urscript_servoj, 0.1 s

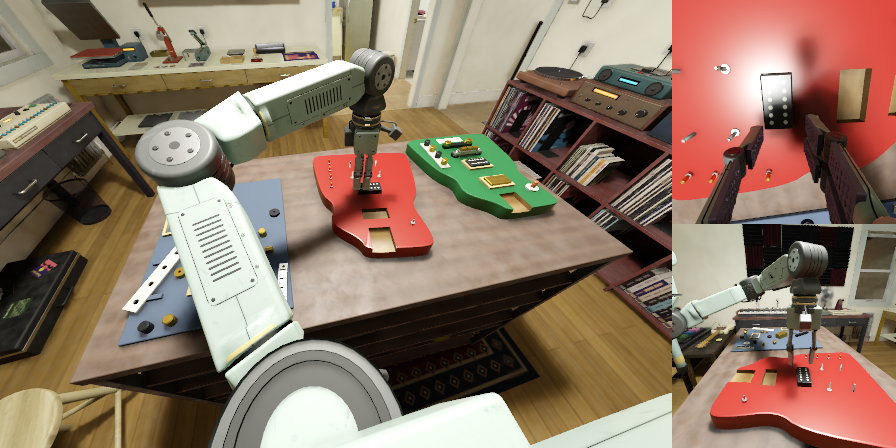R joints -25 110 82 91 70 97 34, 708 -206 95, 0 0 -100, -98 22 -1, 45. Torso joints 618. Base. Head -14 48. Camera 232 -19 466, 65 -16 -74, -24 -97 0
servoj([-0.4445, 1.9213, 1.4341, 1.5897, 1.2178, 1.6875, 0.5984])
rq_move(159)
set_torso([0.618])
set_base([0.000, 0.000, 0.0000])
set_head([-0.2426, 0.8379])

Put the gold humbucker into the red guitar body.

servoj([-0.5859, 1.9015, 1.3898, 1.6721, 1.2182, 1.7060, 0.7438])
rq_move(156)
set_base([0.000, 0.000, -0.0001])
set_head([-0.2415, 0.8379])
